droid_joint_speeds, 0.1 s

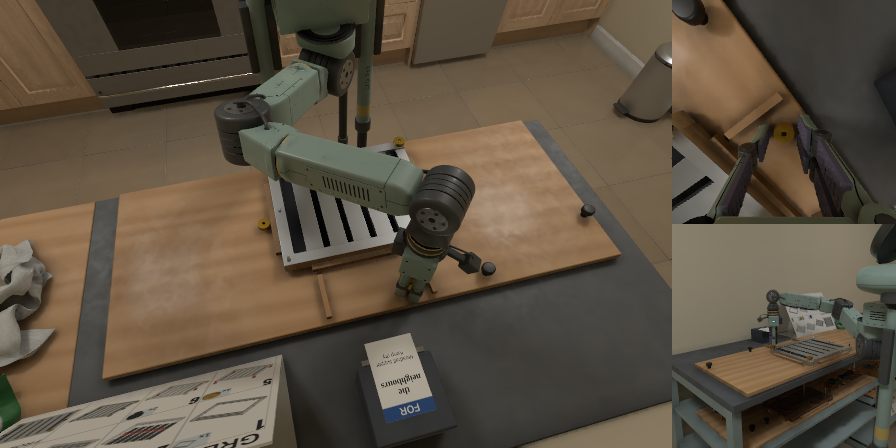R joints 42 105 -81 87 -76 99 -5, 774 33 920, 0 0 -100, 80 -61 0, 34. Torso joints 583. Base. Camera 1026 -164 1556, -54 12 -84, 24 97 -1

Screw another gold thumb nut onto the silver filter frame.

[0.00, 0.00, 0.00, 0.00, 0.00, 0.00, 0.00, 0.87, 0.000, 0.000, 0.000, 0.00]
